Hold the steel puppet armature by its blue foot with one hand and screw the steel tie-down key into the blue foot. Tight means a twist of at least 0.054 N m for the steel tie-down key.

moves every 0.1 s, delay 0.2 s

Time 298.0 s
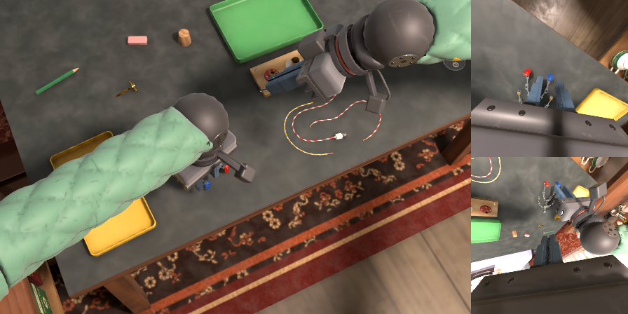C566 R508689363429570506466473410004e673649359 L480738342500600499427500432026e407636250

L501509499e503504508
L501505499e503502507
Le502504506
hold
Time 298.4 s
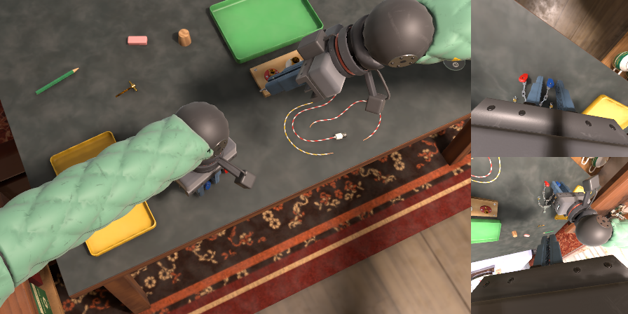C566 R507689363429570506466473410004e673649359 L480743342500600499427500432026e408637252

L500499499
L500499499501500500474
hold
hold
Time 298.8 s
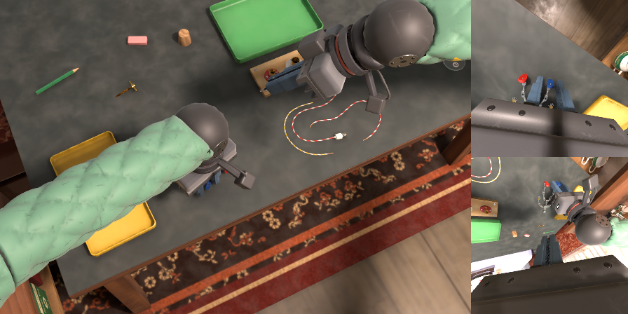C566 R507689363429570506466473410004e673649359 L480743342500600500427500432026e407638251

hold
hold
L501499500
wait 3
R500500499 L501495500498499499500
R499501500 L501491501495499497500
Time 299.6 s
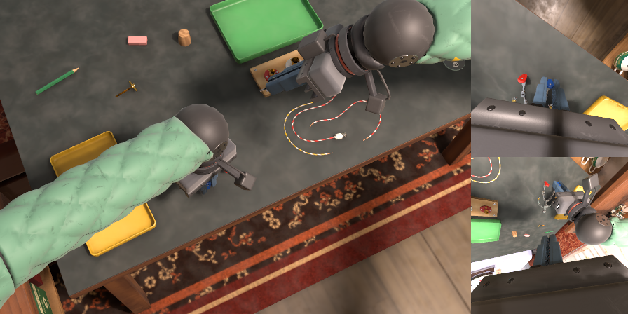C566 R507689363429570506466473410004e673649359 L480743342500600500427500432012e407638251

R498502500 L502486502492498493500
R496503499 L503482504490496490500
R494505499501499500500e490503503 L503476507488493487500
R494506500 L504474510487491485500
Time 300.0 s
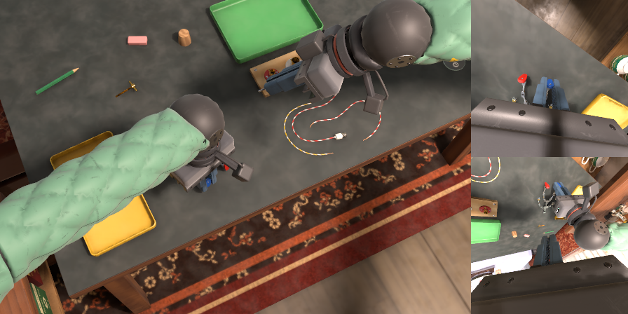C566 R507690363429570506466473410004e671650360 L481740343507599492429499430012e407639252

R494506500 L504474513487489484500e504510512
R494506500 L505477515488488485500e504512513
R494506500 L505478517490486486500e503513511
R493506499 L505480517492484486500
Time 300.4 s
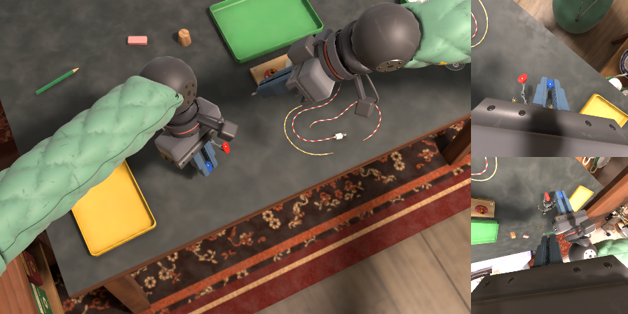C566 R503693363429571506467474409004e668650361 L482730348530592477439500421012e408642254

R493506499 L503482518493482486500
R494505500 L502484518494481487500
R494506500 L502487518496481489500
R493507499 L503489519497480491500e498511500
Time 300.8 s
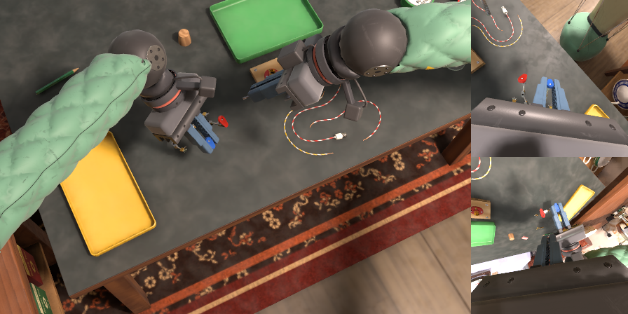C566 R500696363429571506467474409004e665652361 L483722356554581476459500409012e407647254

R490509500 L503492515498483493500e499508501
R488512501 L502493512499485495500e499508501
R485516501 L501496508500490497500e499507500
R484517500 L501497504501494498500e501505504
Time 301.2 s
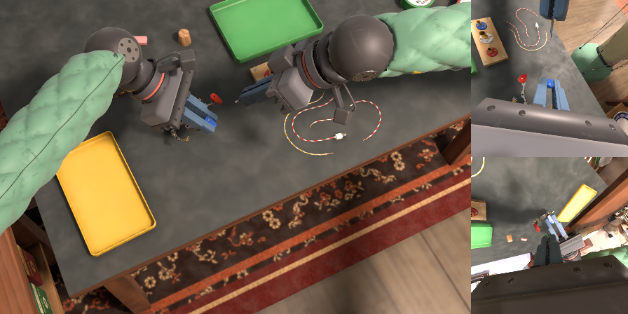C566 R496700364429571506467474409004e660654363 L484719363568572489484499401012e405650252

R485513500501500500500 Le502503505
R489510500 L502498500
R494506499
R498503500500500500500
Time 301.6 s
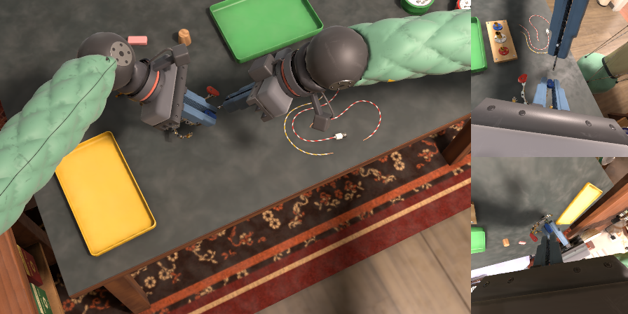C566 R489707364430571506467474409004e653657364 L484718365571571495492500400012e404650251

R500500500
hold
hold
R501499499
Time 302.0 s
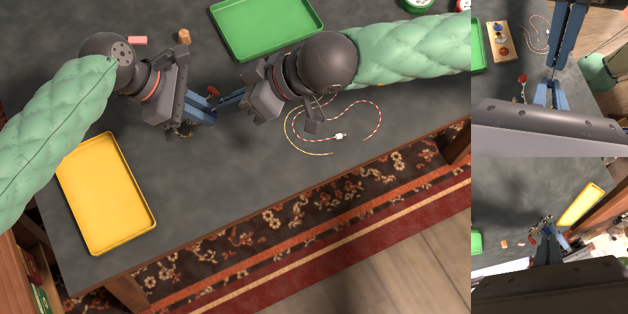C566 R488709364430571506467474409004e652657364 L484718365571571494492500400012e404650251

R500501499
R499502499
R499502499
R499501499 L500498499
R499501499
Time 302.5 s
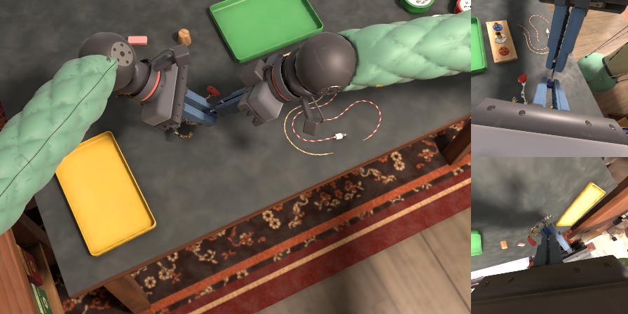C566 R487710364430571506467475409004e652658364 L484718365571571494492500400012e404650251

hold
hold
R500499499
hold
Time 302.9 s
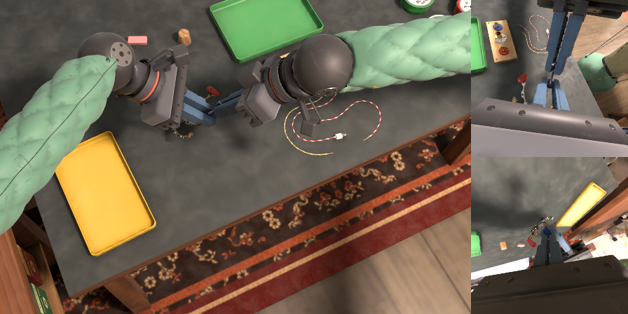C566 R487711364430571506467474409004e651658364 L484718365571571494492500400012e404650251

R500500499
R501498499
hold
hold
hold
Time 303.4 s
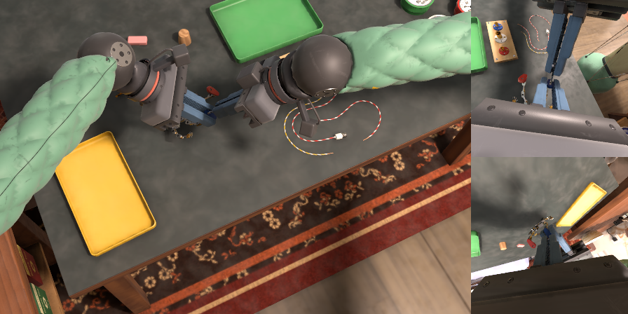C566 R486711364430571506467474409004e651659364 L484718365571571494492500400012e404650251

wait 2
R501499499
R501499499499501500500
R501499499494506501500
R501499499489511501500
R501499499486514501500
R500499499486514501500
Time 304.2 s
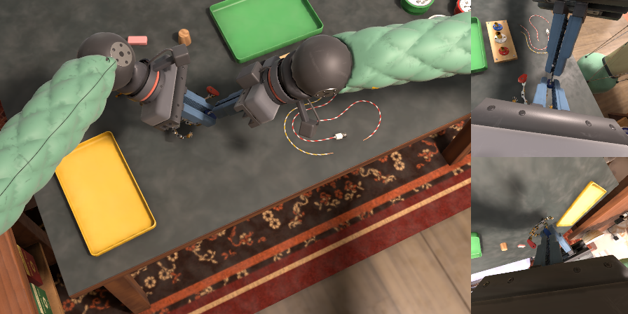C566 R486711364430571506464471411004e651659364 L484718365571571494492500400012e404650251

R500499499486514501500
R500499499486514501500
R501499499486514501500
R501499499486514502500
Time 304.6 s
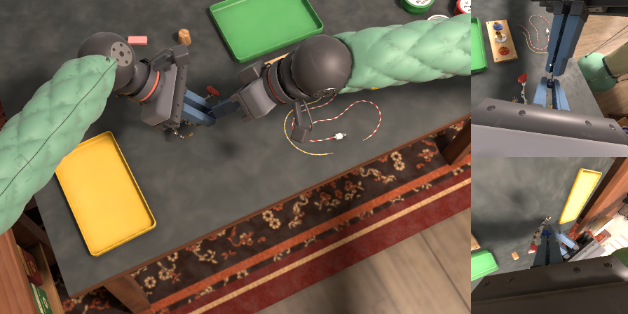C566 R486711364430571506446452431004e651662365 L484718365570571494492500400012e404650251

R500498499485515502500e497508501
R500498499485515501500
R500498499486514501500
R500500499486514501500
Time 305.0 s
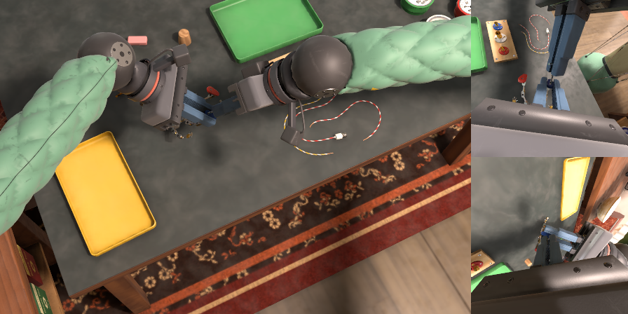C566 R486711364430571505435439455004e651663365 L484718365570571494492500400012e404649251

R501498499486515501500
R501498499486515501500
R500498499486514502500
R500498499486514502500
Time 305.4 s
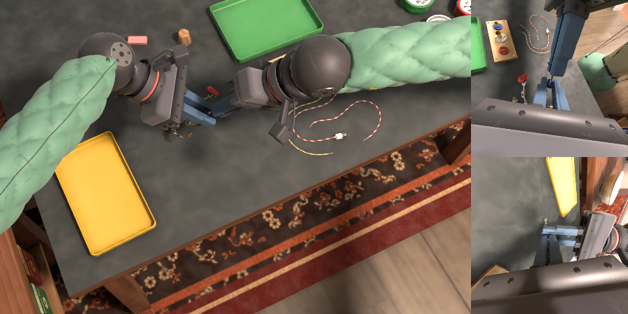C566 R486711364430571506429431484004e651666365 L484718365570571494492500400012e404649251

R500498499486514501500e496507500 Le503504506
R500498500486514501500
R500498500486515501500
R501498499486515502500
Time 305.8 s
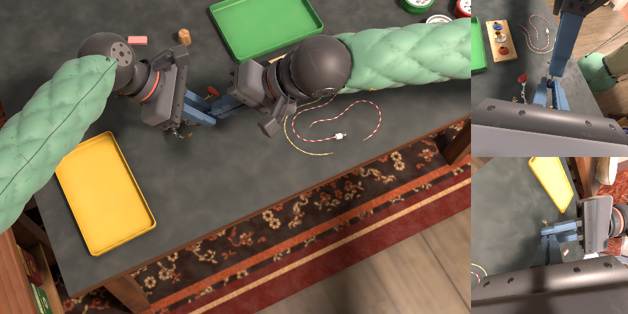C566 R486711364430571505430430513004e650668365 L484718365570571494492500400012e404649251

R501499499486514502500
R500499499486514501500
R500498500486514501500
R500498500486515502500e496507501
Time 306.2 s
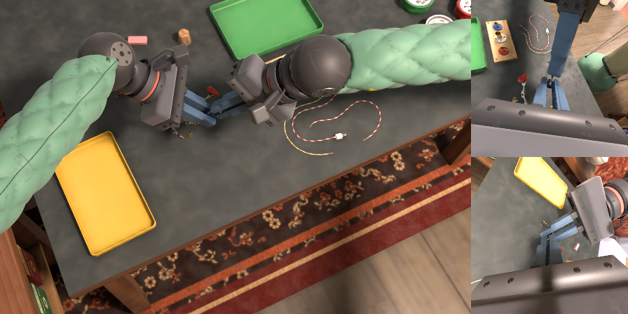C566 R486711364430571505437434541004e650670365 L484718365570571494492500400012e404649251

R501499500486515502500
R501498499486515501500
R500498500485514501500
R500499500485514501500
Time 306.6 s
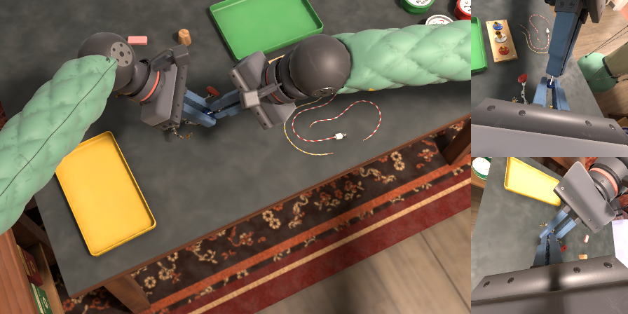C566 R485710364430571506450445566004e650672365 L484718365570571494492500400012e404650251

R500499500486515502500
R501498500486515502500
R501498500486514501500
R501499500486514501500
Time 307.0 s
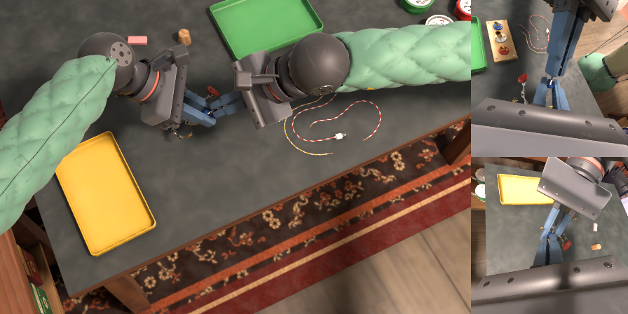C566 R485710364430571506467460585004e650674365 L484718365570571494492500400012e404650251

R500499500486514502500
R500499500486515502500
R501498500486515501500
R501498500486514501500
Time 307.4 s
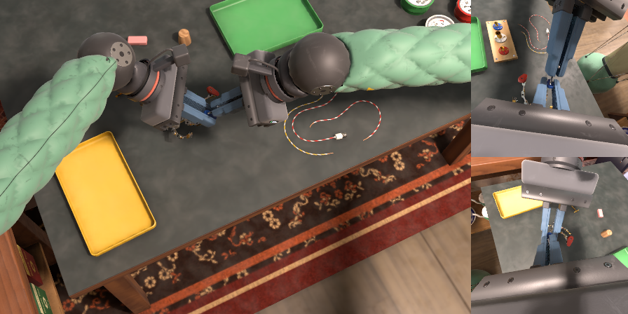C566 R485710364430571505486479597004e650677365 L484718365570571494492500400012e404650251

R501499500486514502500e497506500
R501499500486515502500
R501498500486515501500
R501498500486514501500
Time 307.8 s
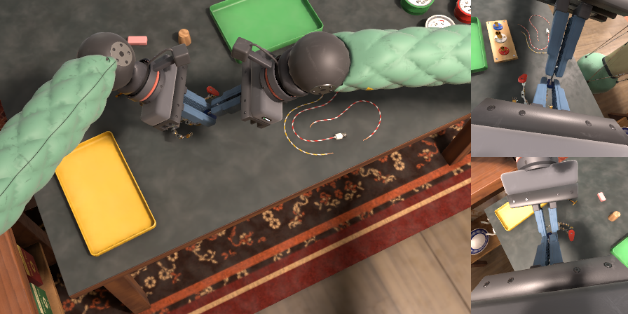C566 R485710365430571505508500600004e650678365 L484718365570571494492500400012e404650251

R500499500486514501500
R501499500486515502500
R501498500486515502500
R501499500486514501500
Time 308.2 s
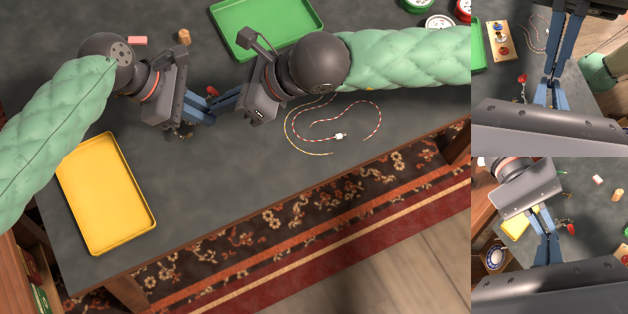C566 R485710365430571505526518595004e650680365 L484718365570571494492500400012e404650251

R501499500486514501500
R501499500486515502500
R501499500486514502500
R501499500486514501500
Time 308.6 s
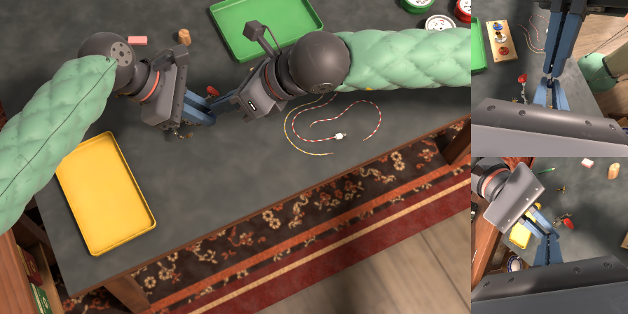C566 R485710365430571506546539580004e649684365 L484718365570571494492500400012e404650251

R501499500486515501500
R501499500486515501500
R501499500486515501500
R501499500485515501500
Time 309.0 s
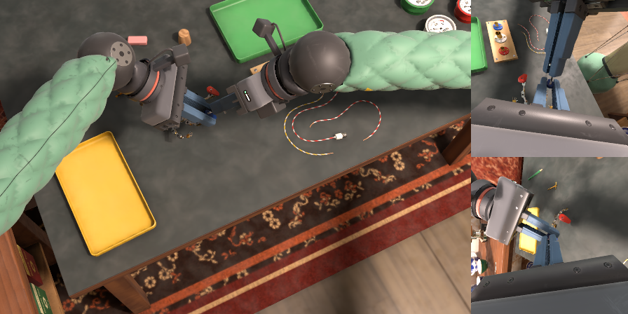C566 R485710365430571506558553561004e649687364 L484718365570571494492500400012e404650251

R501499500486514502500
R501499500486514502500e497509498
R501499499486515501500
R501498499487514501500
